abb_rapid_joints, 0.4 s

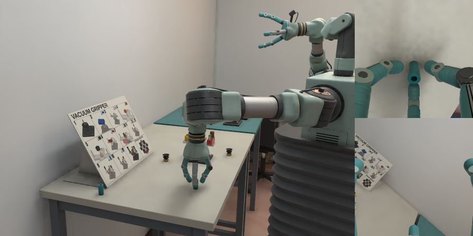R joints 89 59 -19 130 -124 90 -85, 424 -217 561, 82 57 -7, 58 -81 12, 142, tips 0 -82 147, 71 41 147, -71 41 147. L joints 103 63 -120 121 -119 85 -86, 399 323 32, 0 0 -100, -49 -87 0, 34, tips 0 25 147, 21 -13 147, -21 -12 147. Torso joints 358. Base. Camera -241 1242 538, 60 -76 -24, -78 -62 1
T_ROB_R: MoveAbsJ [89.3,58.6,-18.9,129.5,-123.9,90.3,-84.5], vmax, fine, tool0;
T_ROB_R: g_MoveTo 142.1;
T_ROB_R: Set_thumb [0.0,-81.8,146.7];
T_ROB_R: Set_index [70.7,40.8,146.7];
T_ROB_R: Set_middle [-70.7,40.8,146.7];
T_ROB_L: MoveAbsJ [102.9,62.6,-119.5,121.1,-118.8,84.7,-86.2], vmax, fine, tool0;
T_ROB_L: g_MoveTo 33.6;
T_ROB_L: Set_thumb [0.0,24.9,146.8];
T_ROB_L: Set_index [21.5,-12.8,146.8];
T_ROB_L: Set_middle [-21.2,-12.3,147.0];
Set_torso [358.2];
Set_base [0.0,0.0,0.0];

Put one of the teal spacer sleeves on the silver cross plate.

T_ROB_L: MoveAbsJ [102.3,62.5,-119.6,121.2,-119.6,84.3,-85.5], vmax, fine, tool0;
T_ROB_L: g_MoveTo 27.3;
T_ROB_L: Set_thumb [0.0,20.0,146.8];
T_ROB_L: Set_index [17.6,-9.9,146.8];
T_ROB_L: Set_middle [-17.2,-9.3,147.0];
Set_base [-0.1,-0.1,0.0];
